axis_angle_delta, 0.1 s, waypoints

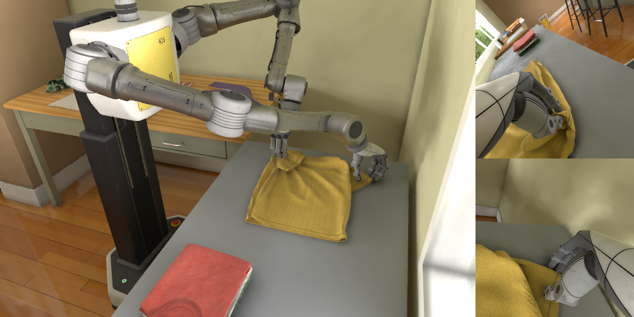R 781 141 16, 0 -1 -100, 70 71 -1, 32, tips 15 26 134, 25 74 135, 6 75 135, -11 75 131. L 485 148 38, 0 0 -100, 0 100 0, 0, tips 18 -44 132, 24 -61 134, 6 -61 134, -11 -58 132. Base. Camera 861 -892 700, -39 75 -53, 90 43 -5

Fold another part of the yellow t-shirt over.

right position: 0.0 0.0 -0.2; rotation: 0.83 -0.54 0.13 0.3; gripper: 0.9; thumb: 0.2 1.6 -0.3; index: -0.1 -0.9 -0.2; middle: 0.0 -0.5 -0.1; ring: 0.0 -0.7 0.0
left position: 0.1 -0.1 0.1; rotation: 1.00 -0.04 0.05 0.3; gripper: 0.0; thumb: 0.0 -0.7 -0.3; index: -0.1 0.5 -0.2; middle: 0.0 0.2 -0.1; ring: 0.0 0.0 0.0
base: 0.0 0.0 0.0
